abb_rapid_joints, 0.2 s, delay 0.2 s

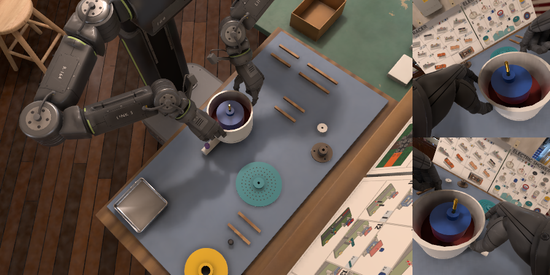R joints 84 72 -93 136 50 -58 81, 443 -182 961, 0 29 -96, 100 -1 0, 32, tips 9 9 104, 11 71 105, 6 37 62, -8 34 54, -18 33 49. L joints 114 13 -121 121 51 -58 131, 442 -57 962, -1 -29 -96, -100 0 1, 30, tips 10 -10 104, 11 -69 105, 5 -37 61, -8 -34 55, -18 -33 49. Torso joints 713. Base. Camera 775 -426 1904, -33 20 -92, 72 68 -11
T_ROB_R: MoveAbsJ [83.6,71.7,-93.4,135.8,50.1,-58.0,81.2], vmax, fine, tool0;
T_ROB_R: g_MoveTo 32.3;
T_ROB_R: Set_thumb [9.0,8.9,104.0];
T_ROB_R: Set_index [10.9,70.6,104.7];
T_ROB_R: Set_middle [5.5,37.0,61.6];
T_ROB_R: Set_ring [-7.9,33.7,54.3];
T_ROB_R: Set_little [-18.0,33.4,49.0];
T_ROB_L: MoveAbsJ [113.9,13.1,-121.1,121.4,51.5,-58.4,131.4], vmax, fine, tool0;
T_ROB_L: g_MoveTo 30.5;
T_ROB_L: Set_thumb [10.4,-9.7,104.3];
T_ROB_L: Set_index [11.4,-68.7,105.1];
T_ROB_L: Set_middle [5.2,-36.7,60.9];
T_ROB_L: Set_ring [-8.4,-34.2,54.8];
T_ROB_L: Set_little [-17.5,-32.5,49.3];
Set_torso [713.4];
Set_base [0.0,0.0,0.0];

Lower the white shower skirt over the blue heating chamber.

T_ROB_R: MoveAbsJ [83.2,72.2,-93.5,135.9,49.7,-57.4,80.9], vmax, fine, tool0;
T_ROB_R: g_MoveTo 32.7;
T_ROB_R: Set_thumb [13.0,8.0,104.9];
T_ROB_R: Set_index [12.1,70.0,104.9];
T_ROB_R: Set_middle [5.6,37.0,61.7];
T_ROB_R: Set_ring [-7.9,33.7,53.5];
T_ROB_R: Set_little [-17.7,33.5,48.2];
T_ROB_L: MoveAbsJ [113.4,13.3,-121.3,121.5,50.7,-58.3,131.5], vmax, fine, tool0;
T_ROB_L: g_MoveTo 27.8;
T_ROB_L: Set_thumb [12.9,-11.1,104.4];
T_ROB_L: Set_index [13.0,-66.5,105.2];
T_ROB_L: Set_middle [5.2,-36.7,61.9];
T_ROB_L: Set_ring [-8.4,-34.3,54.9];
T_ROB_L: Set_little [-17.2,-32.5,49.3];
Set_base [-0.2,0.2,0.0];
